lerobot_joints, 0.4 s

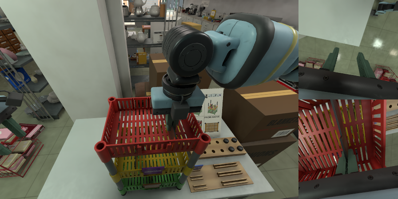R joints 125 32 -85 120 109 -95 92, 359 -99 383, 0 0 -100, -4 -100 0, 2. L joints 144 70 -115 120 -74 93 136, 384 347 354, -1 0 -100, -100 4 1, 45. Torso joints 469. Base. Head -7 40. Camera 156 -11 658, 76 -10 -64, -13 -99 0
{"right_j1.pos": 124.5, "right_j2.pos": 32.0, "right_j3.pos": -84.9, "right_j4.pos": 119.6, "right_j5.pos": 108.8, "right_j6.pos": -95.2, "right_j7.pos": 91.5, "right_grip.pos": 2, "left_j1.pos": 144.3, "left_j2.pos": 69.9, "left_j3.pos": -114.7, "left_j4.pos": 120.4, "left_j5.pos": -74.5, "left_j6.pos": 93.0, "left_j7.pos": 136.0, "left_grip.pos": 41, "t1.pos": 469.4, "forward.pos": 0.0, "left.pos": 0.0, "turn_left.pos": 0.0, "pan.pos": -7.3, "tilt.pos": 39.9}

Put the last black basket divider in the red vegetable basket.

{"right_j1.pos": 124.5, "right_j2.pos": 32.0, "right_j3.pos": -84.9, "right_j4.pos": 119.6, "right_j5.pos": 108.8, "right_j6.pos": -95.2, "right_j7.pos": 91.5, "right_grip.pos": 21, "left_j1.pos": 144.3, "left_j2.pos": 69.9, "left_j3.pos": -114.7, "left_j4.pos": 120.4, "left_j5.pos": -74.5, "left_j6.pos": 93.0, "left_j7.pos": 136.0, "left_grip.pos": 41, "t1.pos": 469.4, "forward.pos": 0.0, "left.pos": 0.0, "turn_left.pos": 0.0, "pan.pos": -7.3, "tilt.pos": 39.9}
